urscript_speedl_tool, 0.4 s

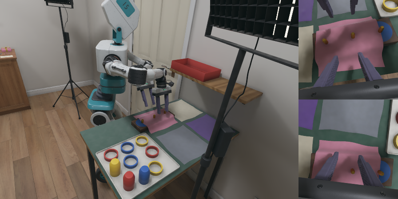R 140 613 976, 15 97 -21, -82 0 -57, 56. L 55 636 1095, 31 84 -45, -82 0 -57, 56. Base. Camera 723, 4 48 88, 100 -8 0

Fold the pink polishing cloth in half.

speedl(in_tool([-0.015, 0.003, 0.041, 0.01, 0.00, 0.01]), a=5) # right
rq_move(144) # right
speedl(in_tool([-0.027, 0.001, 0.037, 0.00, 0.00, 0.00]), a=5) # left
rq_move(143) # left
set_base([0.000, 0.000, 0.000])
